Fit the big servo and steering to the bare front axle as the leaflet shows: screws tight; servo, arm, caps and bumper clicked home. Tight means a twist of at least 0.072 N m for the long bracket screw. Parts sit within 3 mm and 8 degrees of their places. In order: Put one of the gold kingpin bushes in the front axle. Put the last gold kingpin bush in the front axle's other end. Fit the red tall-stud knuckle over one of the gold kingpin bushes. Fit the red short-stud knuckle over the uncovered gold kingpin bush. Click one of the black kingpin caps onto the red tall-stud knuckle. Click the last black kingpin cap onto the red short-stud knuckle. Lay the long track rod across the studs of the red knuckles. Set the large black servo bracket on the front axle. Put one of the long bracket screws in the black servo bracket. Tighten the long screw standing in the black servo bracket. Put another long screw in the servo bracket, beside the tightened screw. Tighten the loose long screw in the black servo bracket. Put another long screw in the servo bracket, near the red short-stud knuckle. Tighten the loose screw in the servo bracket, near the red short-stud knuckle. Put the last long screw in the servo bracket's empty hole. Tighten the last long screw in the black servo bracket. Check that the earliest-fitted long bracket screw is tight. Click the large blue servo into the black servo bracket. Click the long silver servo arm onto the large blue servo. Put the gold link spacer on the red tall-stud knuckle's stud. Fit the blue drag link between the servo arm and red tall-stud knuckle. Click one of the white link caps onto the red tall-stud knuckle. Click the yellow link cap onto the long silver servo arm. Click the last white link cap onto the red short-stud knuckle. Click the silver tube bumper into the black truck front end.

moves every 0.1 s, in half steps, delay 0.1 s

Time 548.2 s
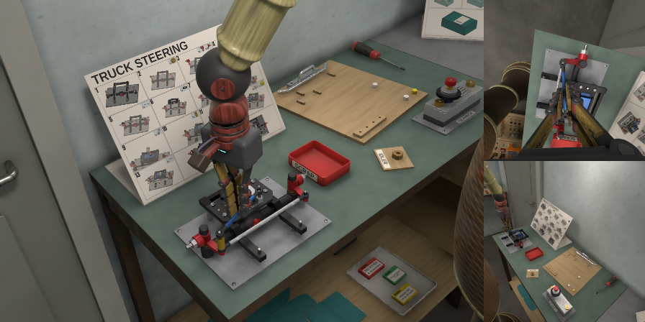C537 R486658422500600505419498558006e548504413

R504506499497500503500
R504506499497500503500
R504502499
R504496499
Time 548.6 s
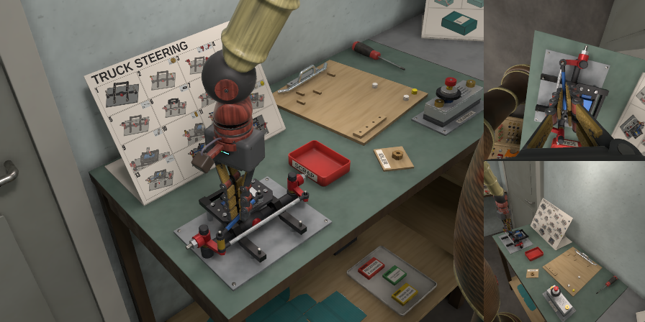C537 R486660423498600502419497558006e548505414

hold
hold
hold
hold
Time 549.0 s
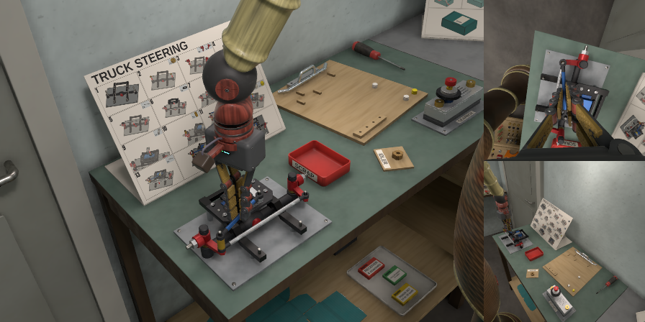C537 R486660422498600502419497558006e548505414

hold
R502496499500500500510
R504496499502500499508
hold
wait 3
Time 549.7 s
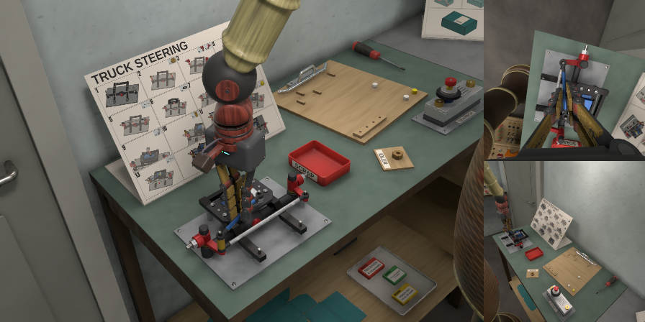C537 R486660422498600503419497558013e548505414

hold
hold
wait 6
R503482501
R506466505500498500512
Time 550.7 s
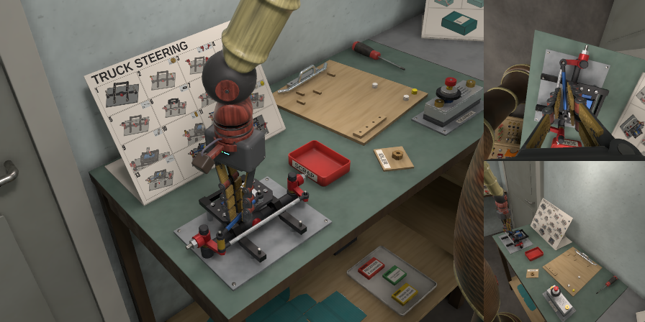C537 R486659422499600503419497558014e548505414

R518448517500496500500
R534442535500492500500
R554450558498486501500
R570468575497482499500
